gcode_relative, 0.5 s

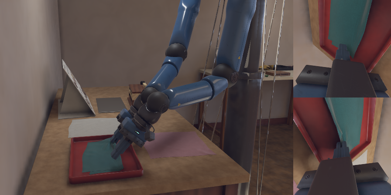R 560 135 29, 64 -4 -77, 76 -5 64, 2. L 589 310 51, 65 -5 -76, -76 5 -65, 0. Base. Camera 745 1163 460, -29 -93 -24, -96 29 1

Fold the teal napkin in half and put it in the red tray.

T1 G91 G1 X0.0 Y0.0 Z0.0 A0.0 B0.0 C0.0 S0.0
T2 G91 G1 X12.4 Y-2.3 Z-22.9 A0.0 B0.0 C0.0 S0.1
